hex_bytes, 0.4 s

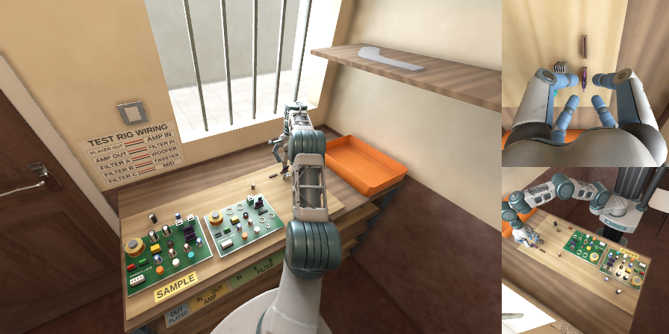R 172 628 771, 0 100 0, 30 0 96, 41, tips 0 -30 157, 30 0 157, 0 30 157, -30 0 157. Base. Camera 713, 0 65 76, 100 0 0

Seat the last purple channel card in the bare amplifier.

7DA7EE87F80080081CCB28008348007CB8008018007CB801835800801800800800
